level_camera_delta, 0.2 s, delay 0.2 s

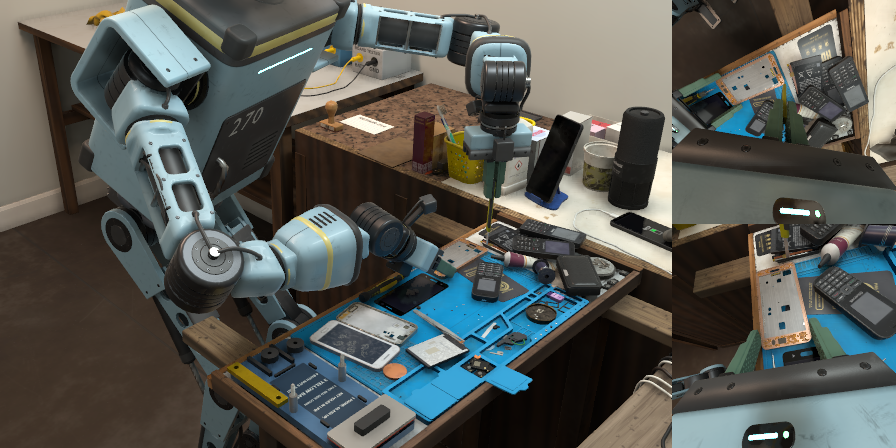R 178 754 1256, 55 64 54, 70 0 -71, 67. L 288 640 1326, 1 100 0, 99 -1 14, 6. Base. Camera 1535, 0 47 88, 100 0 0

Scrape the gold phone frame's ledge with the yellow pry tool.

R500501500500500501490 L499500500500541500494
